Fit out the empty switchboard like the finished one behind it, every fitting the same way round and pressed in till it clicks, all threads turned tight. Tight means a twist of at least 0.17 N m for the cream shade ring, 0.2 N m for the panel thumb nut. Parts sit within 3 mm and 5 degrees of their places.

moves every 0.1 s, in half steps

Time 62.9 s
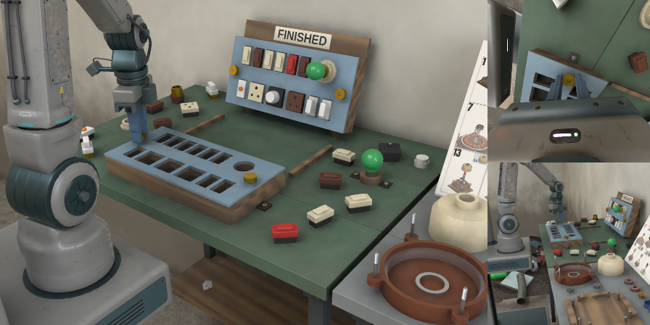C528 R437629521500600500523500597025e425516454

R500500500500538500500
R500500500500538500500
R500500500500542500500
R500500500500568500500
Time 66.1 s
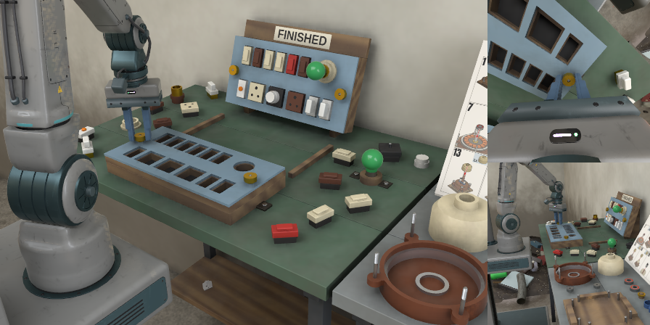C528 R437629521500600500400500496025e423516454

R500500500500406500500
R499500498500384500500
R500500500500384500500
R500500500500384500500
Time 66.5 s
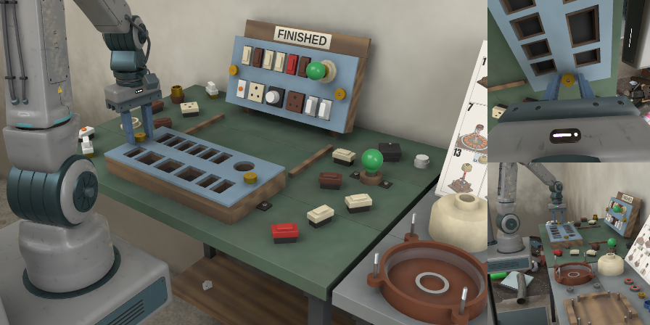C528 R437629521500600500434500425036e423516454

R501500502500384500500
R500500500500384500500
R502500499500386500500
R502500499500386500500
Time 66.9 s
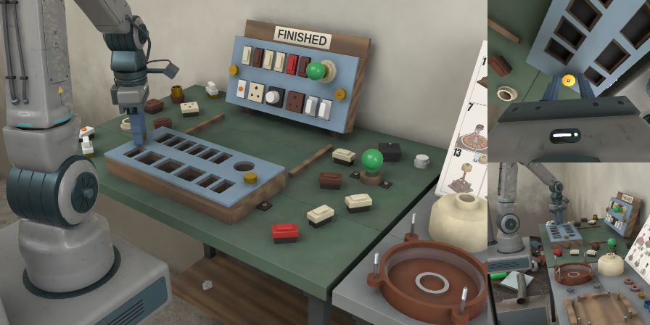C528 R437629521500600500512500401036e424516454

R500500500500384500500
R500500500500384500500
R500500500500384500500
R500500500500384500500
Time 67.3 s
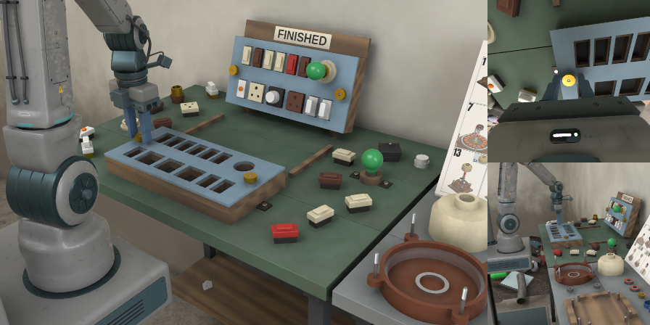C528 R437629521500600500582500443036e424516454

R500500500500384500500
R500500500500384500500
R500500500499386498500
R500500500499386498500
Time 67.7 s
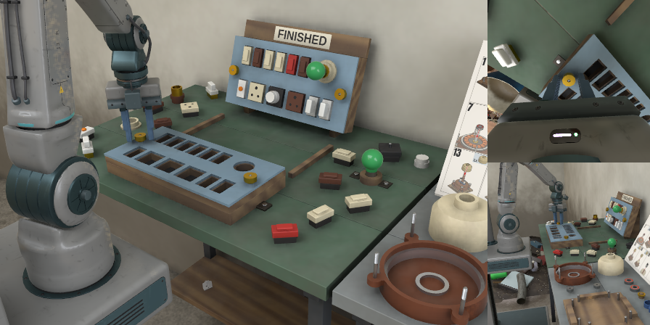C528 R437629521500600500597500523036e425516454

R500500500500384500500
R500500500500384500500
R500500500500384500500
R500500500500386500500
